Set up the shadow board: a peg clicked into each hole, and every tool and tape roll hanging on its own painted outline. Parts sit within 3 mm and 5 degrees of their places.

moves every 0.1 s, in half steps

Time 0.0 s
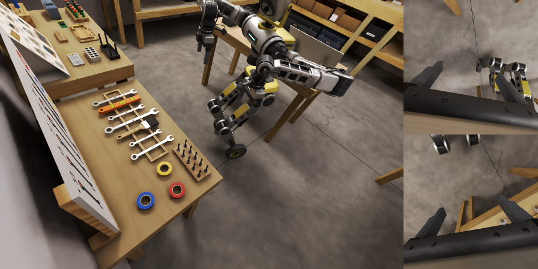C552 R526630481500600500527500404110e523584553 L577641406500600500473500596110e648588395

hold
B501500502
B502500509
B505500519
B507500528
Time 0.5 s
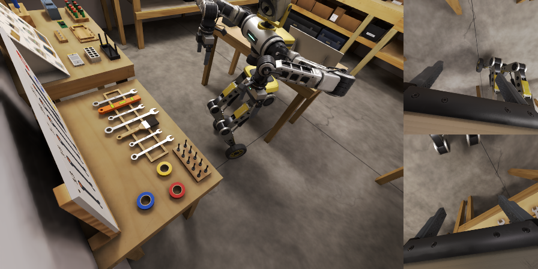C552 R526630479500600500529500404110e521584550 L579641404500600500470500595110e651588396

R500500498 B510500537
L502500499 B512501545
B514501553
B516501559
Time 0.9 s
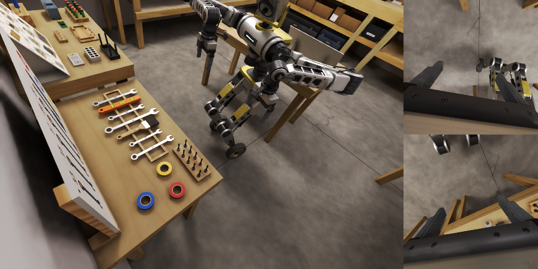C552 R528630465500600500542500409110e514584535 L590641398499600500458500591110e662587399

B517501566
B518501571
R500500498 B520501576
B521501579
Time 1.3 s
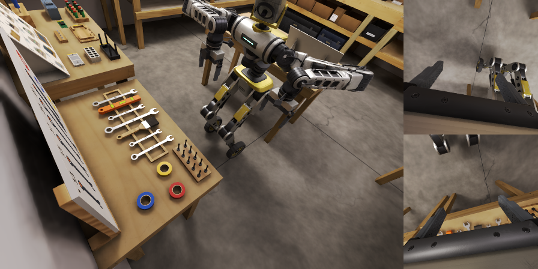C552 R534629444500600500560500420110e505584510 L608641392499600500440500580110e679587408

B521502581
L502500500 B521502582
R502500500 B522502583
B522501582
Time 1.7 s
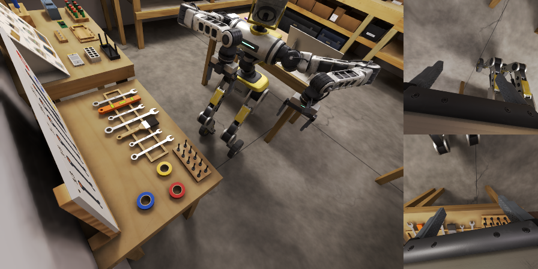C552 R546629422500600500577500437110e503584479 L631641389499600500422500563110e696587423

B521501579
B520502576
B519502573
B517501568
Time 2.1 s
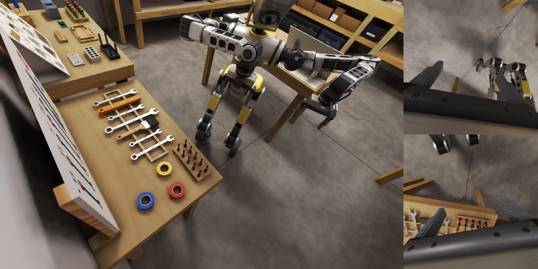C552 R562630404500600500590500456110e507584450 L653641392499600500410500543110e708587439

B516501562
B514501555
B512501547
L498500500 B510500539
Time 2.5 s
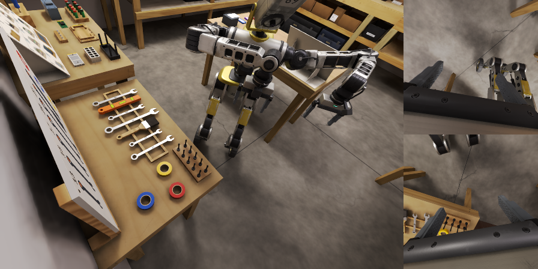C552 R577630394500600500596500472110e514584430 L668641398499600500404500528110e714587453

L498500500 B508500531
R498500500 B506500522
B503500512
R498500501 L498500500 B503500502
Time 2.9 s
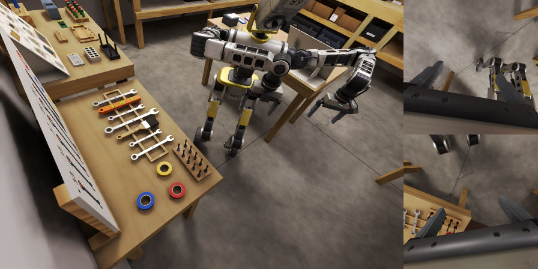C552 R583630390500600500598500479110e518584422 L674641400500600500402500521110e716587459

B510500490
B523499476
R497502495 L497500495 B537499463
L497500495 B548498453
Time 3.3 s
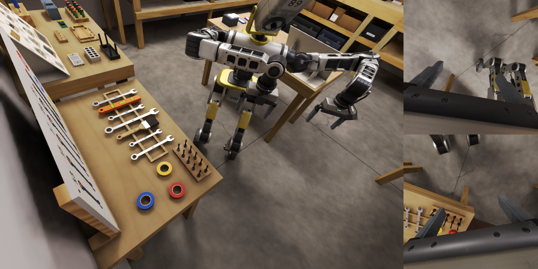C552 R574629383500600500596500473110e512584418 L665641387499600499404500527110e712588442

B556497445
B561497439
B563497437
L498500500 B561496438
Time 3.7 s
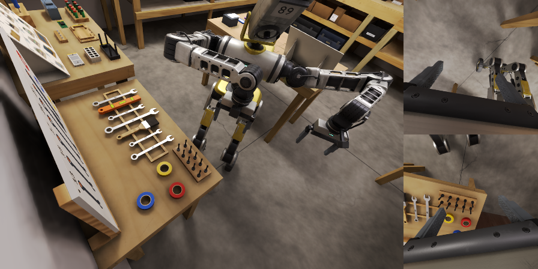C552 R548630364500600500590500456110e493584409 L638641351500600500410500543110e694588398

R500500502 L498500500 B556496443
B548498451
B537499462
B525499475
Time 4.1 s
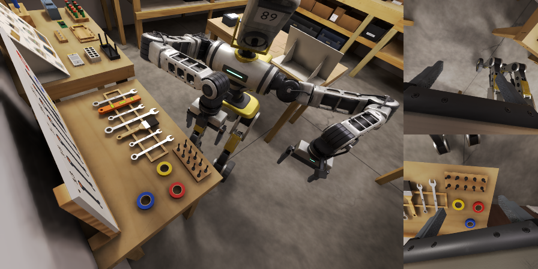C552 R523630351500600500582500443110e475584405 L610641325500600500417500556110e673588363

L503498503 B512499488
R504498501 L505498503
hold
hold
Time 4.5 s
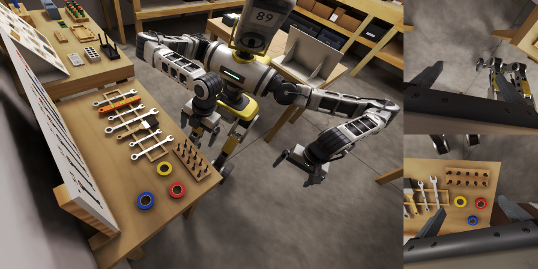C552 R520629350500600500581500442110e473584404 L607641323500600500418500558110e669588359

hold
L498500500
hold
hold
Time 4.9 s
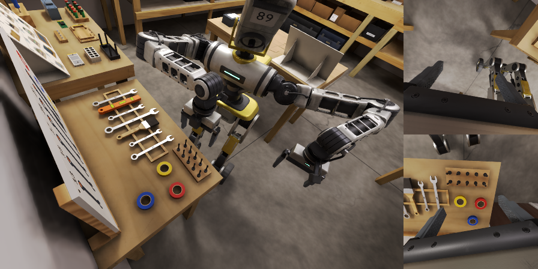C552 R520630350500600500581500442110e473584404 L607641323500600500419500558110e669588359

R543502511503500478460
R585504521509498455460
R612498532513500439460
R621486534514506433460
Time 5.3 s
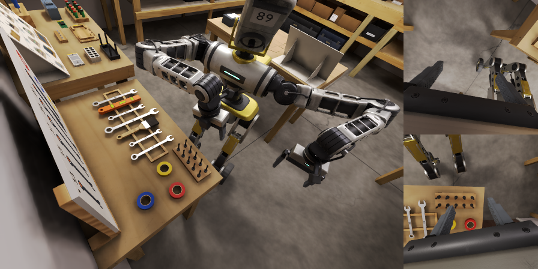C552 R538629355533594507577477441054e472591403 L607641323500600500419500558110e669588359

R618470533517514432460
R609456527521518433487
R597446516523524433500
R585440505524530436500
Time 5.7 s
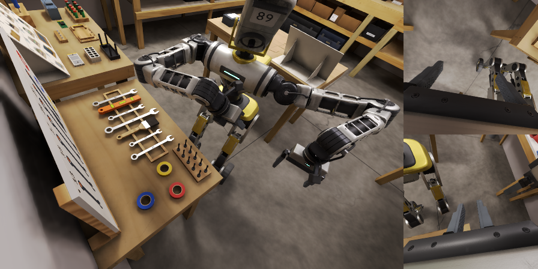C552 R560620360574566510550456425026e470604402 L607641323500600500419500558110e669588359

R566438490526536443500e495546505
R551438476527540447500e494536507
R536446462528546451500e489530512
R521458449529550456500
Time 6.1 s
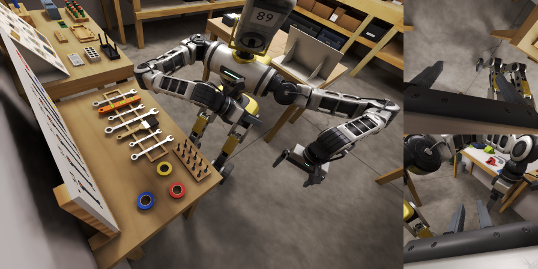C552 R571608354594533493507462408026e469612403 L607641323500600500419500558110e669588359

R503474439530554462500
R486488431530556468500
R472506429528558478500
R461520433526556486500
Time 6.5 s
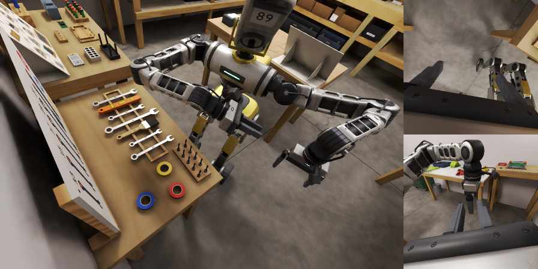C552 R567607339589519460462485409026e465610407 L607641323500600500419500558110e669588359

R456526444523550491500
R456530454517542496500
R456534462515538499500
R445540464514540503500e564332518
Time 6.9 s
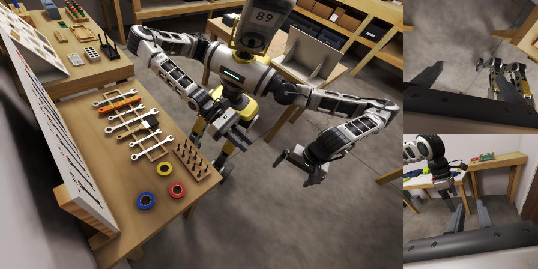C552 R558614330574524437436498423026e465584411 L607641323500600500419500558110e669588359

R429546462513546507500e583356514
R407556461511554515500e601380508
R385564464509560521500e619400502
R368562474508564525500e618428498
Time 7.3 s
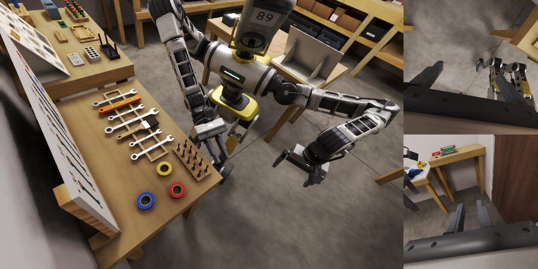C552 R537626322541536416411494454026e485558413 L607641323500600500419500558110e669588359

R357558485508566527500e590460495
R359560504515566522500e557482493
R367568523525564514500e529496491
R384578544536560505500e504504493
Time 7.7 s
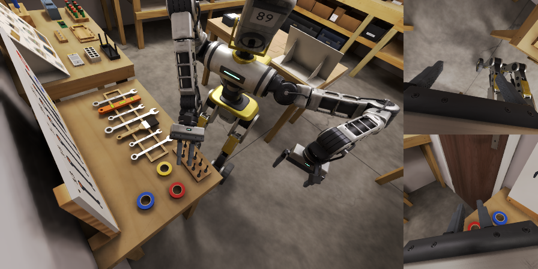C552 R507638324493549413401483498026e498552413 L607641323499600500419500558110e669588359

R409590562545554495500e485510494
R438590575551548486500e483510496
R465582582552542480500e484508496
R487574585549538475500e482510498
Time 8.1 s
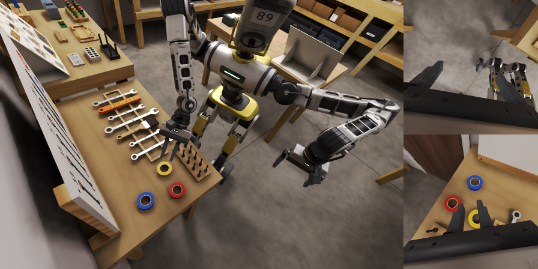C552 R494655340474577442405489528026e494554412 L607641323499600500419500558110e669588359

R506566586548534471500e463520501
R520558587549534469500e428536507
R533548593550534465500e400558512
R543536593550532463500e395572515
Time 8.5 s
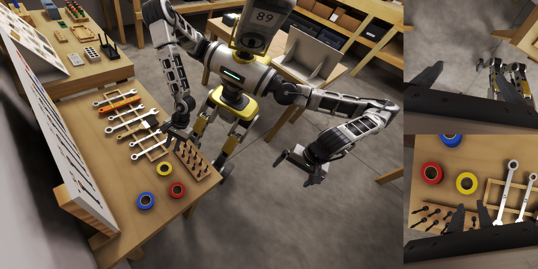C552 R498667359485597479413497548026e480561413 L607641323499600500419500558110e669588359

R548522582544528463500e414572516
R544510562534522471500e439560512
R525502531518512484500e468536506
R508500508
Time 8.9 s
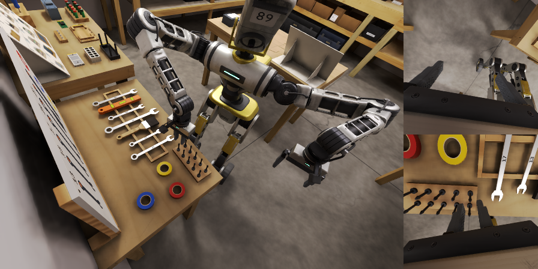C552 R505668370500600500419500559026e467573416 L607641323499600500419500558110e669588359

hold
hold
R500514498
R500530498
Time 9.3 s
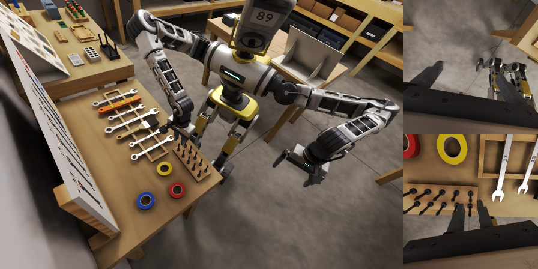C552 R505670370500600500419500559026e467574416 L607641323500600500419500558110e669588359

R500550500e492540484
R500564500e488554481
R498558500e487552486
R500542500e487544493
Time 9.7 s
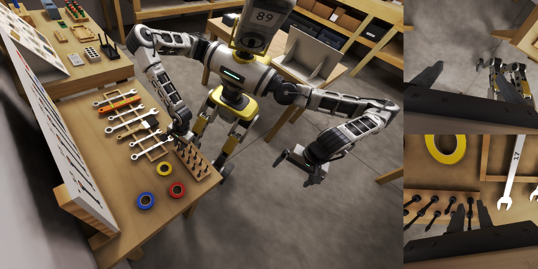C552 R505682370500600500419500559026e465584412 L607641323500600500419500558110e669588359

R500524500e490530498
R500512500500500502474
hold
hold
